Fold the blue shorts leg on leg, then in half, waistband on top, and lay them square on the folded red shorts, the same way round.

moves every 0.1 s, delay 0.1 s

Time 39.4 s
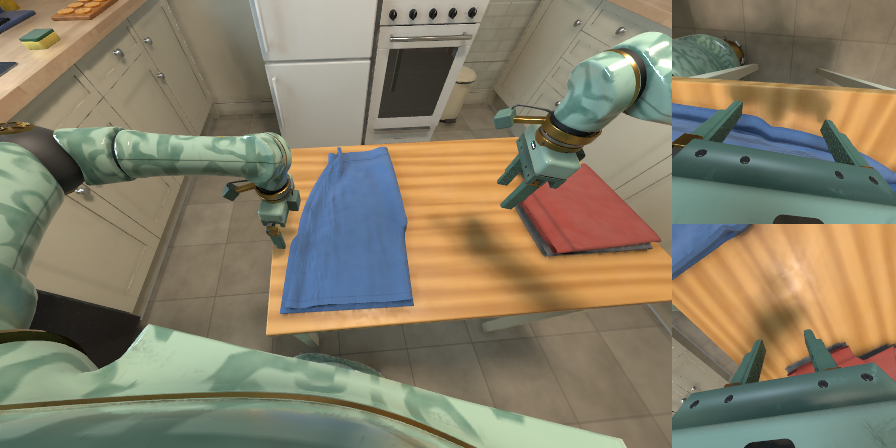C558 R588588327500600500527500596055e623522264 L471618326499600500508500600110e402550310

L493488504500494500500
L494485505500494500500
L495482505500494500500
L496479505500495500500
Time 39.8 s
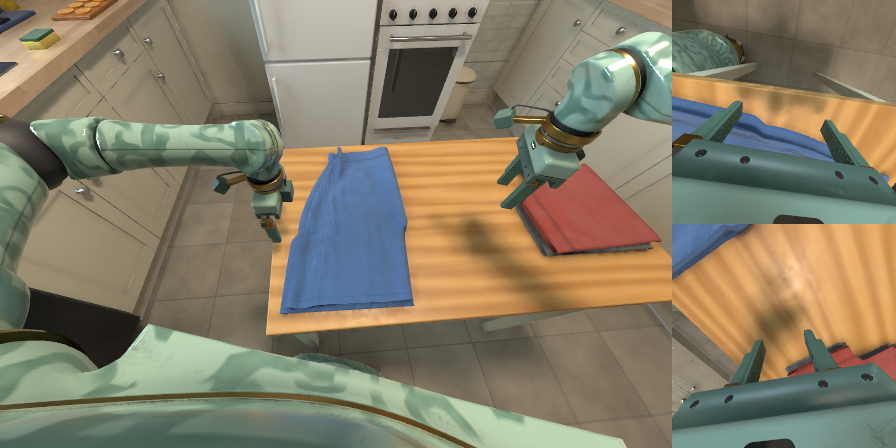C558 R588588327500600500527500596055e623522264 L468612329500600500499500600110e399546309

L497476506500495500500
L499476506500495500500
L499485504500496500500
hold
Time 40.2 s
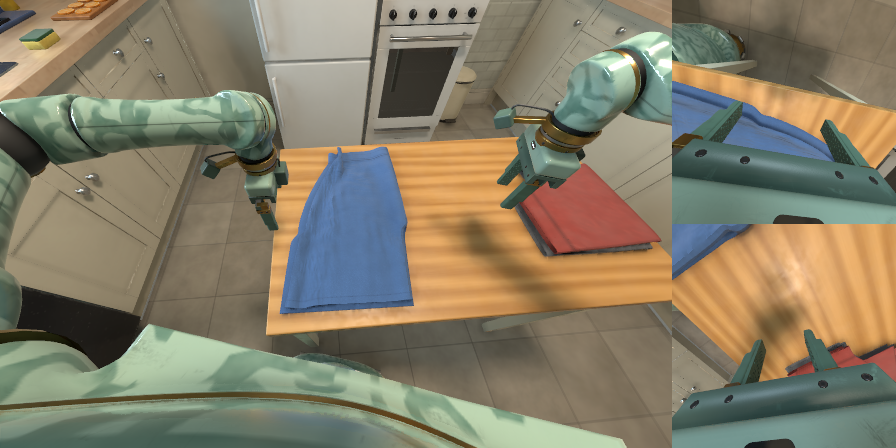C558 R588588327500600500527500596055e623522264 L467603331500600500493500600110e398541309

hold
hold
B501496504
B503485516
